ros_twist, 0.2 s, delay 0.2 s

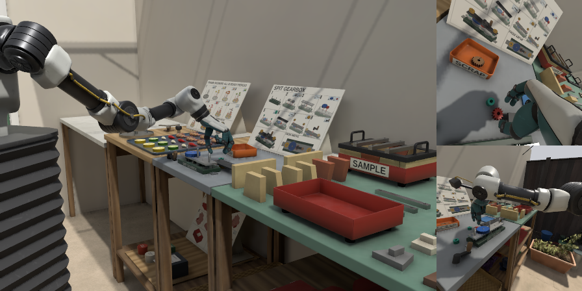R 631 -416 53, 0 1 -100, 48 -88 -1, 37, tips 15 20 124, 24 72 125, 6 73 125, -10 40 66, -21 39 59. Base. Camera -783 -1009 386, 90 38 -20, 38 -92 -1

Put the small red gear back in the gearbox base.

twist: {linear: {x: 0.004, y: 0.001, z: -0.013}, angular: {x: 0.00, y: 0.00, z: 0.00}}
gripper: {position: 0.038}
thumb: {thumb_x: 0.000, thumb_y: 0.000, thumb_z: 0.000}
index: {index_x: 0.000, index_y: 0.000, index_z: 0.000}
middle: {middle_x: 0.000, middle_y: 0.000, middle_z: 0.000}
ring: {ring_x: 0.000, ring_y: 0.000, ring_z: 0.000}
little: {little_x: 0.000, little_y: 0.000, little_z: 0.000}
cmd_vel: {linear: {x: 0.000, y: 0.000}, angular: {z: 0.00}}
